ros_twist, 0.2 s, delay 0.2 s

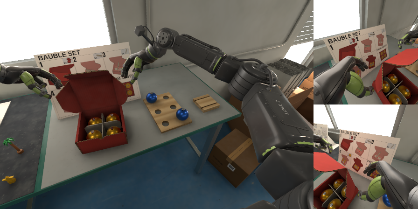R 636 -136 204, -18 57 -80, 98 19 -9, 55, tips 15 11 124, 23 81 125, 6 82 125, -10 40 66, -21 39 60. L 660 146 205, -28 -53 -80, -93 36 8, 56, tips 15 -12 124, 24 -82 125, 7 -82 125, -10 -40 66, -22 -39 60. Base. Camera 101 -34 533, 68 -29 -67, -40 -92 0

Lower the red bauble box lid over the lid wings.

right_twist: {linear: {x: 0.000, y: 0.007, z: -0.001}, angular: {x: 0.00, y: 0.00, z: 0.00}}
right_gripper: {position: 0.056}
right_thumb: {thumb_x: 0.000, thumb_y: 0.000, thumb_z: 0.000}
right_index: {index_x: 0.000, index_y: 0.000, index_z: 0.000}
right_middle: {middle_x: 0.000, middle_y: 0.000, middle_z: 0.000}
right_ring: {ring_x: 0.000, ring_y: 0.000, ring_z: 0.000}
right_little: {little_x: 0.000, little_y: 0.000, little_z: 0.000}
left_twist: {linear: {x: -0.002, y: -0.007, z: 0.000}, angular: {x: 0.00, y: 0.00, z: 0.00}}
left_gripper: {position: 0.055}
left_thumb: {thumb_x: 0.000, thumb_y: 0.000, thumb_z: 0.000}
left_index: {index_x: 0.000, index_y: 0.000, index_z: 0.000}
left_middle: {middle_x: 0.000, middle_y: 0.000, middle_z: 0.000}
left_ring: {ring_x: 0.000, ring_y: 0.000, ring_z: 0.000}
left_little: {little_x: 0.000, little_y: 0.000, little_z: 0.000}
cmd_vel: {linear: {x: 0.000, y: 0.000}, angular: {z: 0.00}}
